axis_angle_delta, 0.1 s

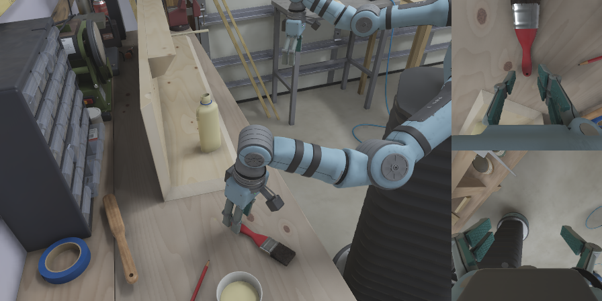R 553 -212 1126, 0 0 -100, 0 -100 0, 120. L 459 504 1047, 20 -6 -98, 27 96 0, 42. Camera 239 951 1635, 38 -69 -62, -90 -44 -6

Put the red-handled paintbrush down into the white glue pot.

right position: 0.0 0.0 0.0
left position: -0.1 0.0 -0.4; rotation: 0.18 -0.48 0.86 0.3
